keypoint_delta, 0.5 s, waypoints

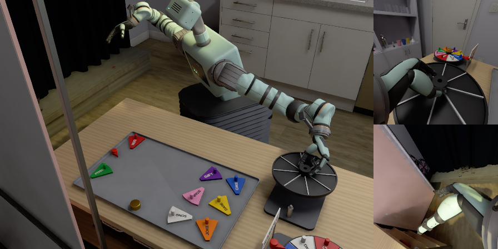R -368 670 1642, -27 42 -87, -84 34 42, 81, tips 13 -10 103, 18 89 104, 3 90 105. L 362 771 804, -63 69 -36, -49 0 87, 19, tips 13 -17 104, 13 -60 106, 6 -38 53. Base. Camera 881, -1 59 81, 100 2 0

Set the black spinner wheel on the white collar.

R500501501500499500500499500 L500506500510504489495504516t502485497i501514496m500500501 B500500500
